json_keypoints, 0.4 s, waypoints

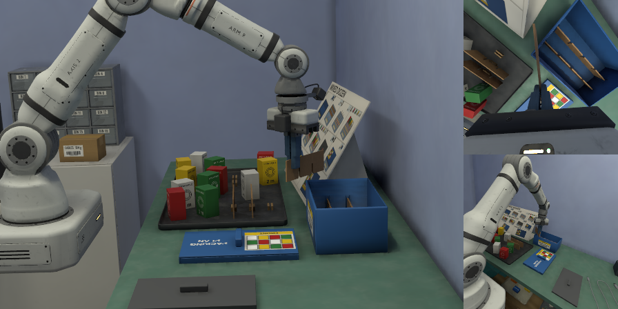R 639 34 155, 0 0 -100, 75 -67 -1, 2. Base. Camera 572 -1500 520, -4 98 -22, 100 4 -4
{"arm": {"points": [639.2, 33.5, 274.8, 630.6, 41.3, 154.9, 646.9, 26.8, 154.7]}, "base": [0.0, 0.0, 0.000]}

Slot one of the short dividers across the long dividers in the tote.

{"arm": {"points": [669.1, -27.1, 275.0, 664.9, -17.6, 155.1, 672.3, -36.2, 155.0]}, "base": [0.1, 0.0, 0.000]}
